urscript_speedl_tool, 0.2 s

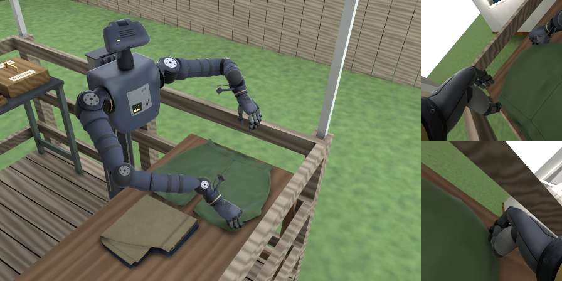R 126 1212 1069, 26 95 -17, 79 -30 -53, 0, tips 21 44 80, 18 45 124, 6 44 75, -10 40 66, -22 38 60. L 177 979 1462, 5 100 -7, -59 9 80, 50, tips 15 -14 124, 21 -79 125, 4 -80 126, -12 -80 122, -27 -81 109. Base. Camera 1224, 1 59 81, 100 -2 0

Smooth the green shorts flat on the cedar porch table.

speedl(in_tool([-0.019, 0.025, 0.005, 0.00, 0.00, 0.00]), a=5) # right
rq_move(255) # right
set_thumb([0.000, 0.000, 0.000]) # right
set_index([0.000, 0.000, 0.000]) # right
set_middle([0.000, 0.000, 0.000]) # right
set_ring([0.000, 0.000, 0.000]) # right
set_little([0.000, 0.000, 0.000]) # right
speedl(in_tool([0.000, 0.000, 0.000, 0.00, 0.00, 0.00]), a=5) # left
rq_move(122) # left
set_thumb([0.000, 0.000, 0.000]) # left
set_index([0.000, 0.000, 0.000]) # left
set_middle([0.000, 0.000, 0.000]) # left
set_ring([0.000, 0.000, 0.000]) # left
set_little([0.000, 0.000, 0.000]) # left
set_base([0.000, 0.000, 0.00])
